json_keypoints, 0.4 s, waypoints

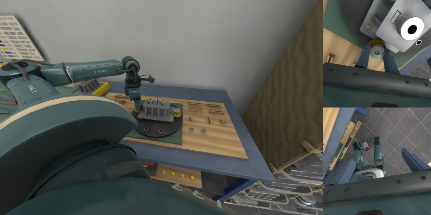R 303 -180 344, 0 0 -100, 0 -100 0, 110. L 278 477 88, 0 0 -100, -50 -87 0, 31. Base. Head 49 40. Camera 85 64 444, 50 58 -64, 76 -65 0
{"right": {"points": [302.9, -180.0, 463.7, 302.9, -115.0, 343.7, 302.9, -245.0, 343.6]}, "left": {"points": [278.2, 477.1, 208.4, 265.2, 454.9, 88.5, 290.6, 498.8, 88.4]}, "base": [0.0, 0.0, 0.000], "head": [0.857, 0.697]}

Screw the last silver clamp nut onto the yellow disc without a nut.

{"right": {"points": [303.1, -179.9, 463.6, 303.1, -114.8, 343.6, 303.1, -244.8, 343.6]}, "left": {"points": [279.6, 477.4, 208.5, 262.6, 465.5, 88.6, 295.8, 489.1, 88.4]}, "base": [0.3, -0.3, 0.000]}
